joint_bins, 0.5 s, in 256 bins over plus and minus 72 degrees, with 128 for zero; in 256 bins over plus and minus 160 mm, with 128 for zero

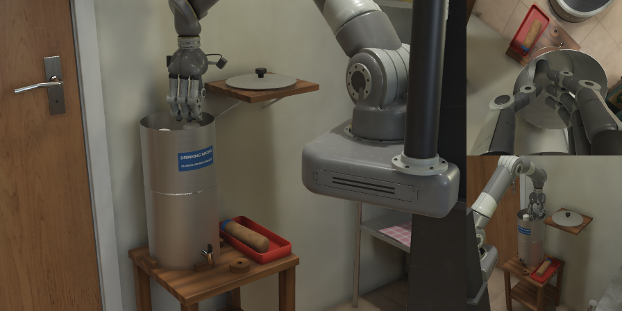R joints 29 42 16 81 -29 70 -133, 662 -196 908, -1 4 -100, -19 98 4, 6, tips 0 -16 176, 30 13 178, 0 14 178, -30 13 178. Torso joints 708. Base. Camera -351 1169 1356, 51 -80 -32, -84 -53 -3

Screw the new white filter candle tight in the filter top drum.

126 131 125 129 132 123 144 10 128 128 128 128 128 128 128 128 128 128 128 128 128 128 128 128
